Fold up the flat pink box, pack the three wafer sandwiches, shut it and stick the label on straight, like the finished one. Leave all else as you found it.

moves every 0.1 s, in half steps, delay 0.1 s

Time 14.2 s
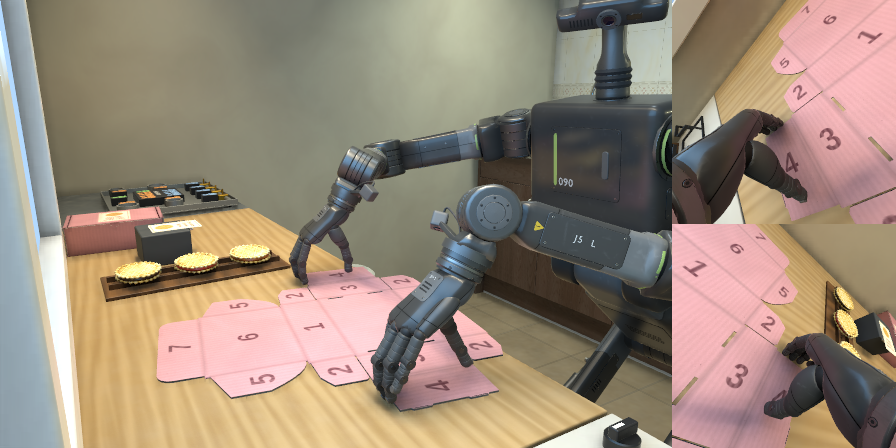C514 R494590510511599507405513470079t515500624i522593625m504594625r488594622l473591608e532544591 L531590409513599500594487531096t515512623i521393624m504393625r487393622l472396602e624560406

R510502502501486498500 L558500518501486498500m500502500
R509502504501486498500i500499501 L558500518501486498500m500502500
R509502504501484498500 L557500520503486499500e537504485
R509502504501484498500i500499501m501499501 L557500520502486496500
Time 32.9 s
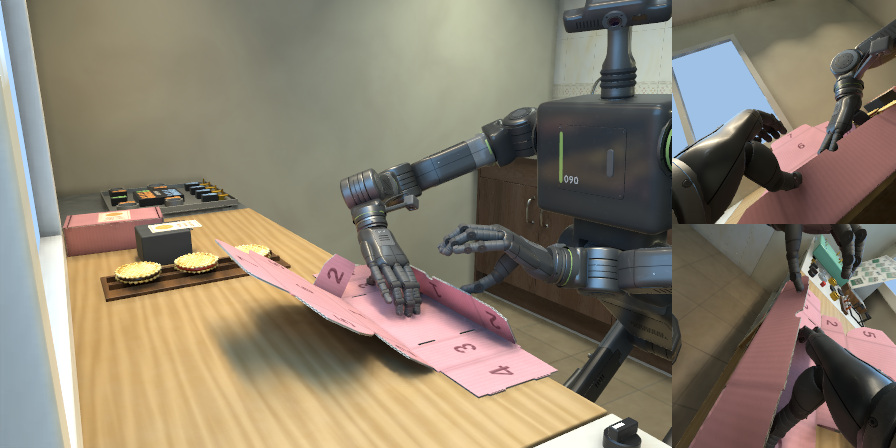C514 R524596483495600496538498408096t515463606i521629607m503632608r488631604l469624585e538559578 L548571455411546503546589499065t516492625i521412625m504412625r488411622l473409609e654549399

Rt500503502m502494504 Lt497497500e494494499
Lt497499500
hold
Rt500503503i500500501 Lt497500500
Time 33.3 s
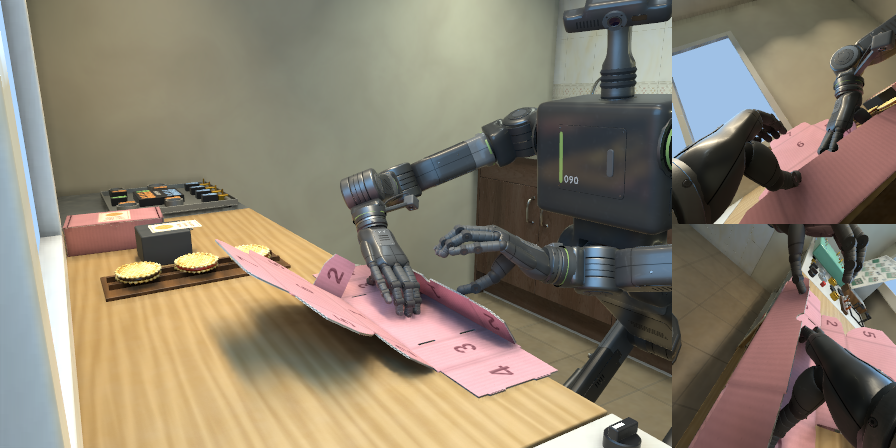C514 R524596483495600496538498408096t515463605i521629607m504632607r488631604l469624585e538559578 L547571455411546503546589499064t515491625i521412625m504412625r488411622l473409609e653548399

Rm502493505 L494504498t497501499
L493506495
Rm503493505 L511502505499500493500t497502499
Rt500504504i500499500 L537496516499500487500
L558504516498506469500t498504500
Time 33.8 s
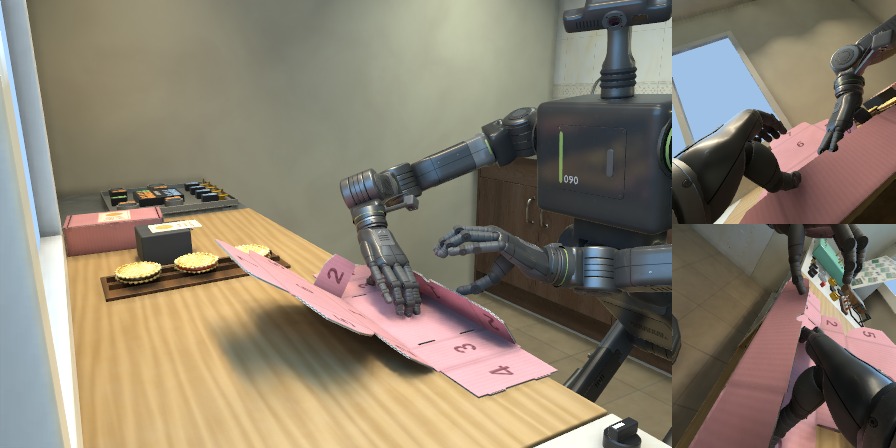C514 R524596483495600496538498408096t515463605i521630608m504632608r488631604l469624584e538559578 L549571456413549503549587498064t514491624i521412625m504412625r488411622l473409609e655547398

Ri499500499m502492505 L561518504494514452500
L553524483495512439500t500503501e551414483
L542524463497500436500
L525520446497486440500t502500500
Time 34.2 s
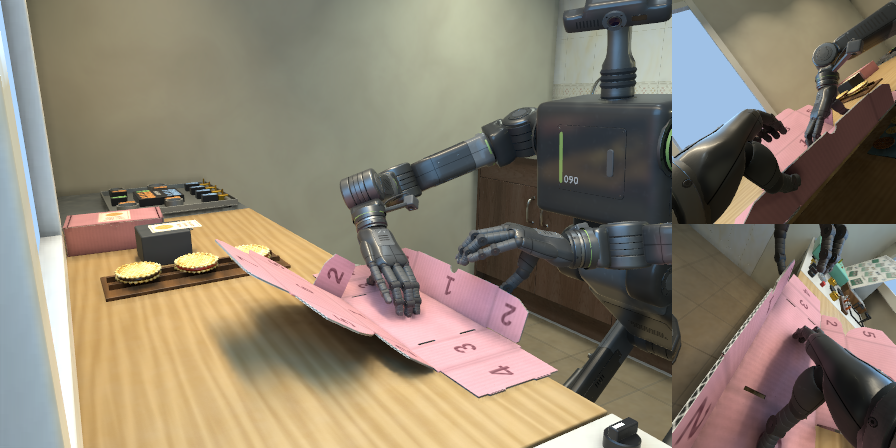C514 R524596483495600496538498408096t515463606i521630607m504631608r488631604l469624584e538559578 L561576455433574506574567493068t513495624i521412625m504412625r488411622l473409609e664533395

Rm502492505 L513516438498480443500
Rm502491505 L489506439501476452500
L465496450502474464500e446436510
L447492462502474470500
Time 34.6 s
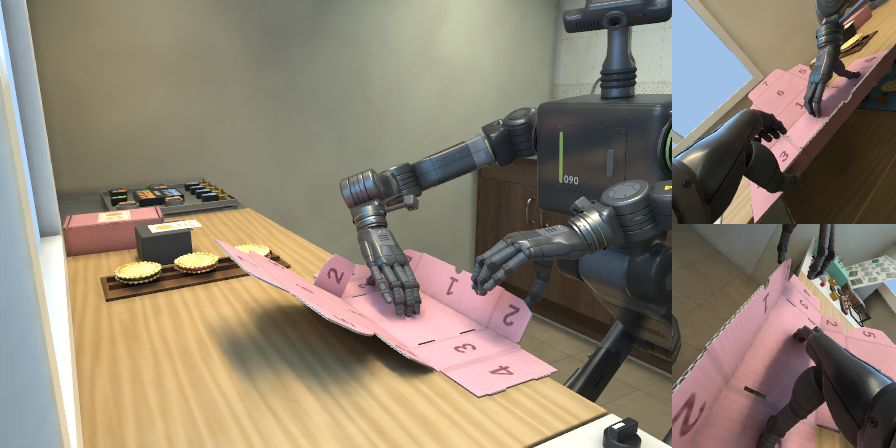C514 R524596483495600496538498408096t515463606i521630607m504631608r488631604l469624584e538559578 L563579443462593499593538505068t515495624i521412625m504412625r488411622l473409609e660520396

L439488470502474470500
Rt499504504 L435490485504478471500
Rm502490506 L432492501505480472500t499498501
L439496526505488474500t499497501
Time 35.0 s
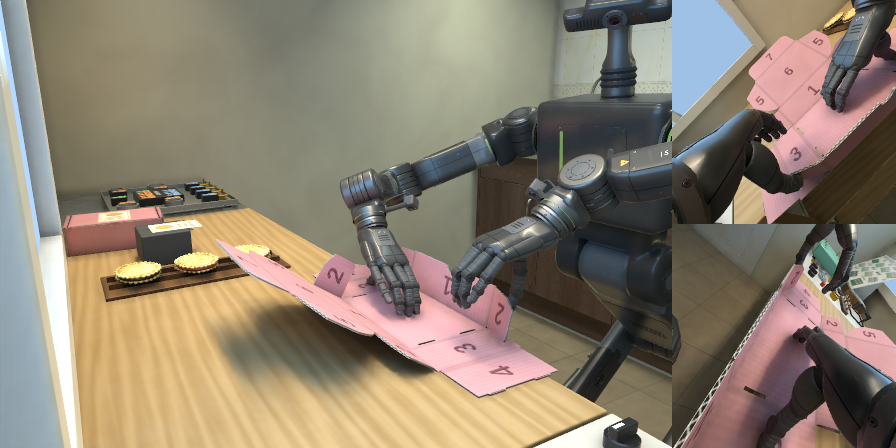C514 R524596483495600496538498408096t515463606i521630607m504631607r488631604l469624584e538559578 L552577438482598496596519520070t515497624i521412625m504412625r488411622l473409609e643510401

L451500544506494476500t500496501e417468541
L467508558504498480500t501496500e426478540
Rt499505504m502490506 L480514561503500482500t502496500e436486538
L494518560505500483500t503497500
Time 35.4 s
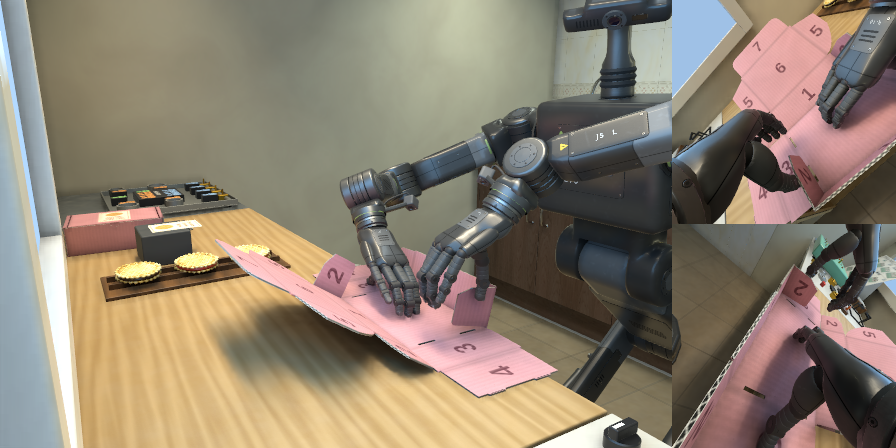C514 R524596483495600496538498408096t515463606i521630607m504631607r488631604l469624584e538559578 L544578447498600499597502525068t513495625i521412625m504412625r488411622l473409609e628505409

L503520554505500483500
Rt498505504m502489506 L512522544505500483500
L514520532503500484500t503500500
L511514520503500488500t503501500
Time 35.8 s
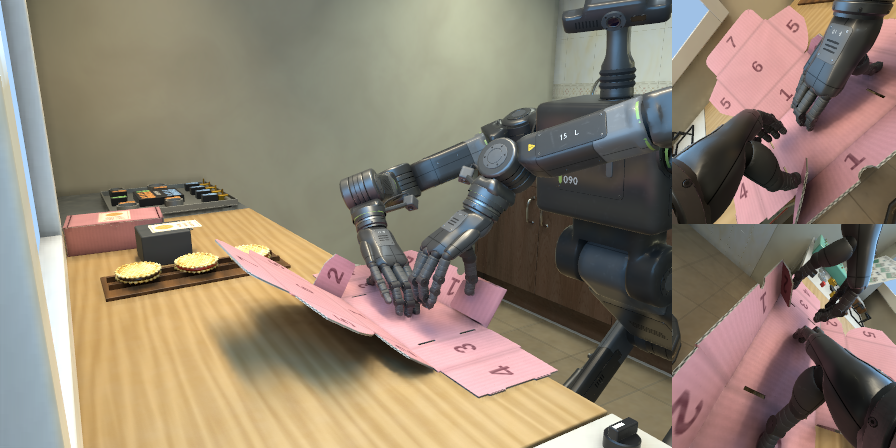C514 R524596483495600496538498408096t515463605i521630607m504631607r488631604l469624584e538559578 L545582457510599502596490524065t514492625i521412625m504412625r488411622l473409609e621506413

L507506509t502502500
Rm502489507 L497488486499500506500
L491470459496500515500t501503500
Rm502488507 L496462438497500518500t500503500e551486472
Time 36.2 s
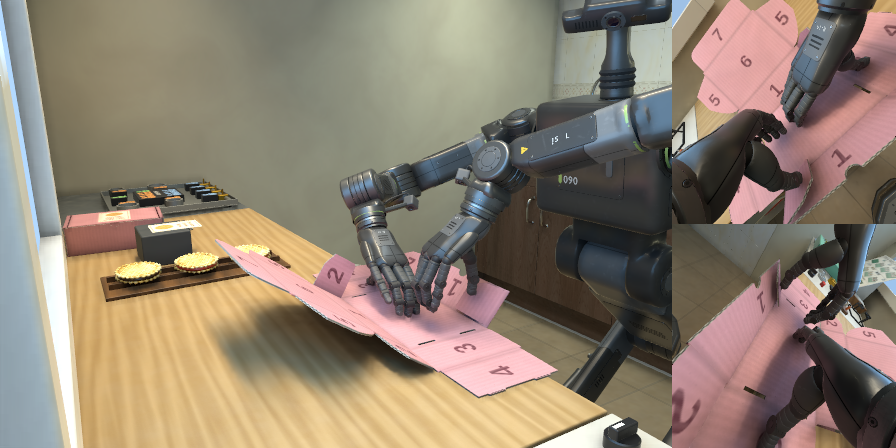C514 R524596483495600496538498408096t515463605i521630607m504631608r488631604l469624584e538559578 L546582457511599503596489524066t517493625i521412625m504412625r488411622l473409609e623505412

L507464427497500516500
L518470434497500512500t499501500
L520480448
L515486465498500504500
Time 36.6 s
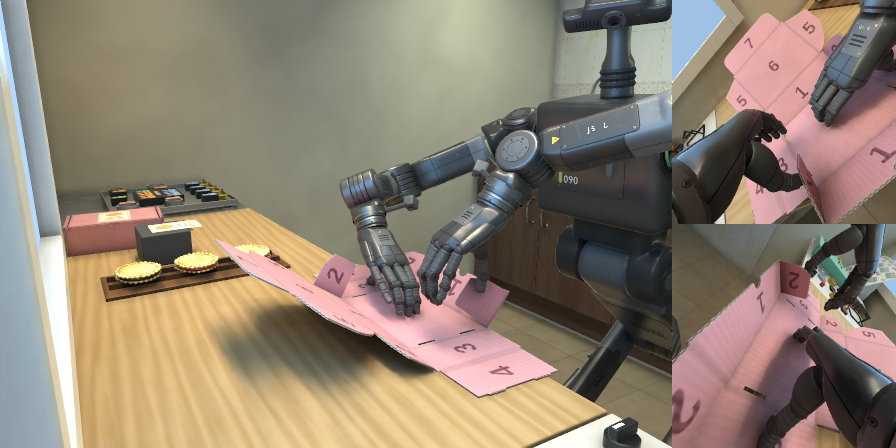C514 R524596483495600496538498408096t515463605i521630607m504631608r488631604l469624584e538559578 L547575444501600500597499524068t516495625i521412625m504412625r488411622l473409609e634504406

L509494480
Rm502487506 Lt499500500
hold
hold
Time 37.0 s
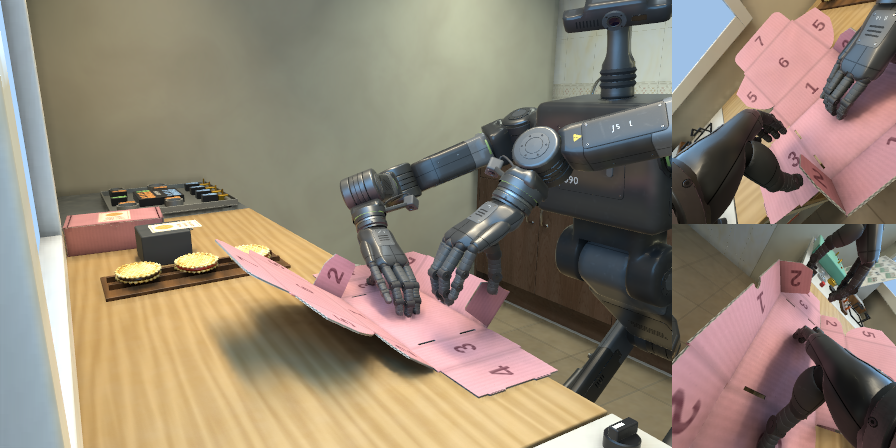C514 R524596483495600496538498408096t515463605i521630607m504631608r488631604l469624584e538559578 L549574440500600500597500524068t515495625i521412625m504412625r488411622l473409609e637505404

hold
Rm502487507
L497500501
L496502500
hold
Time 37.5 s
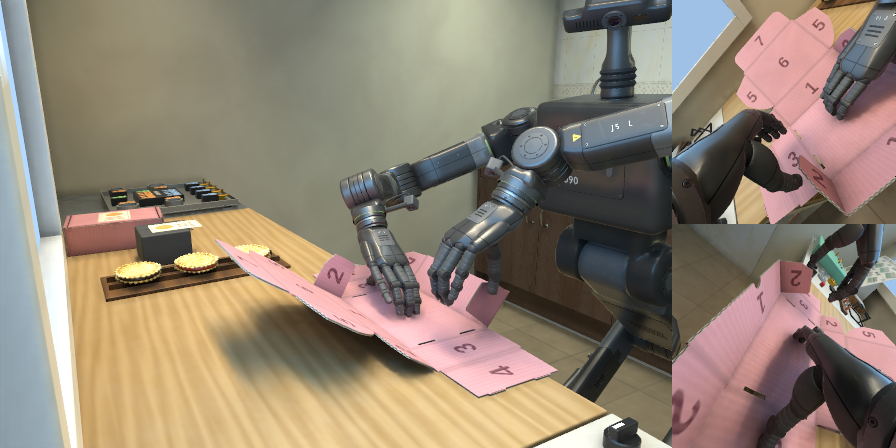C514 R524596483495600496538498408096t515463605i521630607m504631608r488631604l469624584e538559578 L549574440500600500597500524068t515495625i521412625m504412625r488411622l473409609e636505405

hold
hold
R499514502511490520500 L481506457513490499500t500497500i500503500m500503500r500503500l500505501
R496504498515482541500 L462512412525480498500t500496500i500505500m500505500r500505500
R496496494518476554500t498504503m502486507 L450516383533474499500t500496500r500505500e511536485
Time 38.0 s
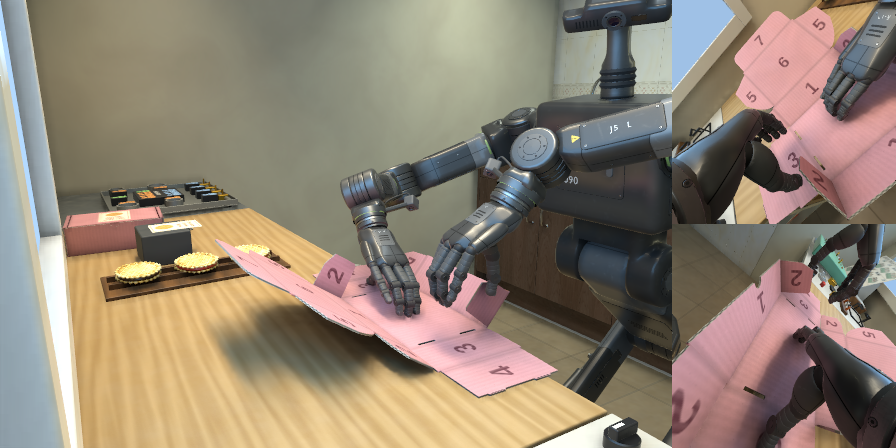C514 R523595482487599496541502409096t514466608i520630607m504631608r488631604l469624584e538557577 L546575436500600505596498528065t515494625i521414625m504413625r488412622l473412609e638508403

R496492494522476555500t501498498i501500500 L452514384532474501500t500500499i500501500m499500500e499536491
R497488492533476549500t501496497m502489506 L452512393534472502500t500492500i500504500m500502500e486538496
R498484490542478544500i502500501m502491505 L451510405537470500500t500499500i500501500m500501500
R497484486549478538500t501498499i503499502m503493504 L447506425544466499500t500494500i500503500m500502500
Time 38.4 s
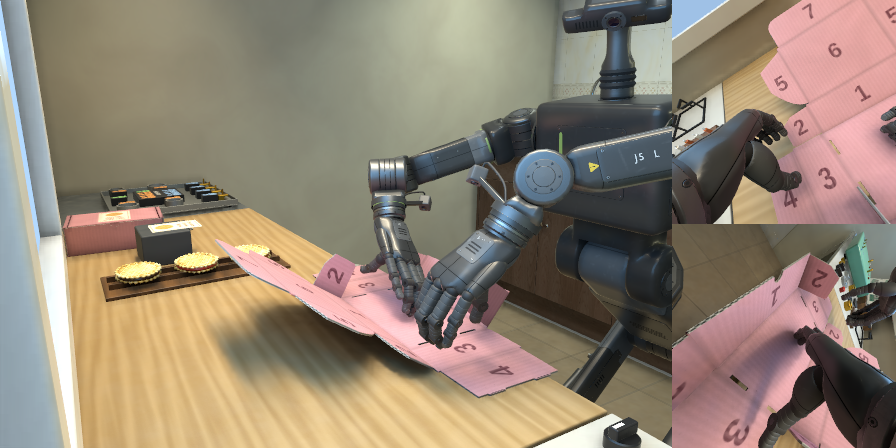C514 R522590480456590502551527418096t514465607i518631605m504624611r488631604l469624584e535550571 L536578414498596528589489544056t515489624i521418625m504417625r488416622l473414610e636515402

R496486483549476534500i505499502m502498502 L447504445550462500500t500502500i500499500m500500501
R496496485537480525500i505497504m501504499 L448498469556456500500t500501500m500499500
R494508493526484515500i506497504m500509496 L449494487562450498500i500498500m500499500
R495516502i507497504m499509495 L447490501566448498500t500501500
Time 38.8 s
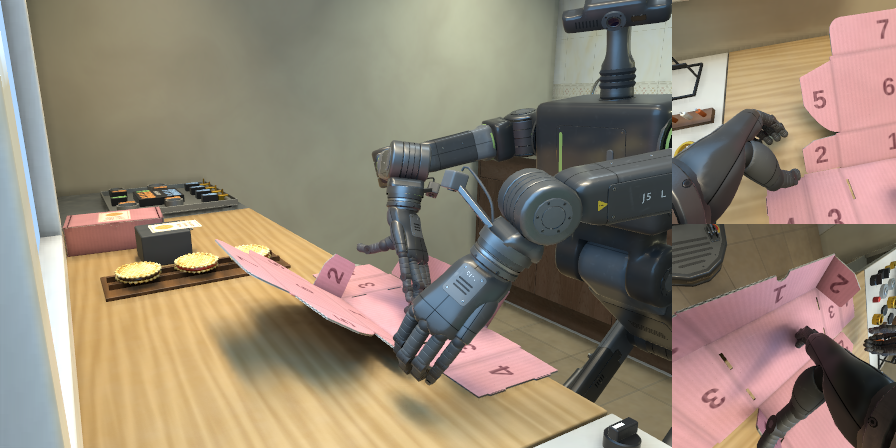C514 R521584476440579512555552434096t515464607i517631605m505622613r488631604l469624584e535543560 L526578406486580558575470559056t515489624i521418625m504417626r488416622l473414610e627524405

L446490510568448499500m500501500
Ri508496503m500503497 L447492512568446499500e472528521
Ri509496504 L449492513568446499500e472526519
Ri509496504 L451490514568448499500
